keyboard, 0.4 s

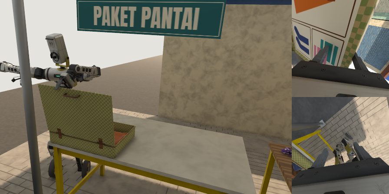R -1019 545 1731, 0 100 0, -76 0 65, 81. L -541 378 1291, -24 64 -73, -21 -77 -61, 73. Base. Camera 808, 2 28 96, 100 -6 0

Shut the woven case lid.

L> d2 r7 w5 x15
